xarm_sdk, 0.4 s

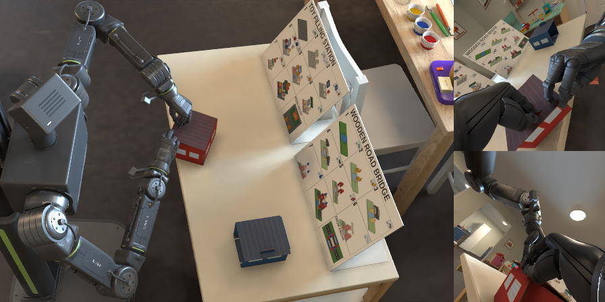R 358 226 100, 22 86 -46, 20 42 89, 0, tips 10 35 103, 18 35 101, 5 48 105, -9 35 47, -18 35 43. L 387 271 109, -5 -1 -100, -92 40 4, 0, tips 13 -34 104, 18 -42 106, 5 -41 105, -10 -40 101, -23 -40 92. Base. Camera 437 -871 1680, 6 55 -83, 100 0 7
right.set_servo_cartesian([358.0, 226.2, 99.7, 117.4, -4.5, 163.6])
right.set_gripper_position(0)
right.move_thumb(10.4, 35.0, 102.7)
right.move_index(18.0, 35.3, 101.0)
right.move_middle(5.0, 47.6, 105.1)
right.move_ring(-8.8, 35.5, 47.2)
right.move_little(-18.5, 35.3, 42.5)
left.set_servo_cartesian([387.2, 271.4, 109.5, 177.8, -1.9, -113.4])
left.set_gripper_position(0)
left.move_thumb(13.3, -33.8, 103.7)
left.move_index(18.0, -42.4, 105.6)
left.move_middle(4.8, -41.4, 104.5)
left.move_ring(-10.5, -39.9, 101.3)
left.move_little(-22.8, -39.9, 91.8)
base.move(0.0, 0.0, 0.0)

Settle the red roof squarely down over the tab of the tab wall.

right.set_servo_cartesian([355.6, 227.7, 99.8, 118.2, -4.6, 163.6])
right.move_thumb(23.1, 68.0, 80.7)
right.move_index(15.4, 27.5, 96.0)
right.move_middle(4.0, 22.6, 86.2)
right.move_ring(-8.5, 35.2, 47.6)
right.move_little(-18.1, 35.3, 42.4)
left.set_servo_cartesian([383.9, 272.5, 106.7, 177.5, -1.9, -113.3])
left.move_thumb(17.5, -69.9, 79.7)
left.move_index(14.7, -17.8, 91.6)
left.move_middle(4.0, -30.5, 97.8)
left.move_ring(-9.7, -36.6, 99.6)
left.move_little(-22.7, -39.9, 91.8)
base.move(-0.1, 0.1, 0.0)
